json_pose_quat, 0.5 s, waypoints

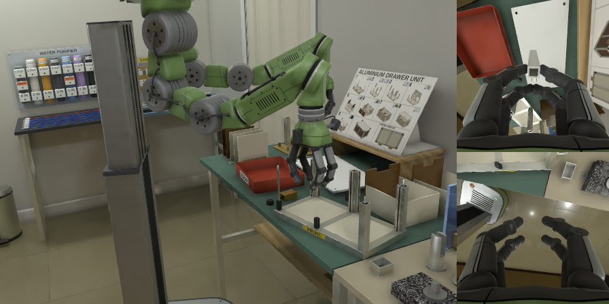R 407 -453 235, 0 0 -100, 54 -84 0, 29, tips 18 -23 147, 18 23 147, -18 23 147, -18 -23 146. L 583 154 248, 1 0 -100, 100 4 1, 13, tips 18 15 146, 18 -14 146, -18 -4 143, -18 6 143. Base. Camera 186 -1393 621, 3 95 -30, 100 -5 -6
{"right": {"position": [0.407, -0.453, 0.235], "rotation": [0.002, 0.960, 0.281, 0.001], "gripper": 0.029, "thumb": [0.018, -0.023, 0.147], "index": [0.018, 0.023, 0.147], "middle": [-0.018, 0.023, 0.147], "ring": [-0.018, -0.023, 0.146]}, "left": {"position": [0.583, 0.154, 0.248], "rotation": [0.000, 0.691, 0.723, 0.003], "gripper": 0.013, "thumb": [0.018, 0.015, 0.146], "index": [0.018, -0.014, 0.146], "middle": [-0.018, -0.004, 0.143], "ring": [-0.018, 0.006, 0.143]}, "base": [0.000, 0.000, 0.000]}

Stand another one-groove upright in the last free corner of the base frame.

{"right": {"position": [0.406, -0.453, 0.235], "gripper": 0.030}, "left": {"position": [0.533, 0.018, 0.288], "rotation": [0.001, 0.350, 0.937, 0.003], "gripper": 0.000, "thumb": [0.018, 0.002, 0.141], "index": [0.018, 0.007, 0.137], "middle": [-0.018, 0.005, 0.139], "ring": [-0.018, -0.004, 0.138]}}
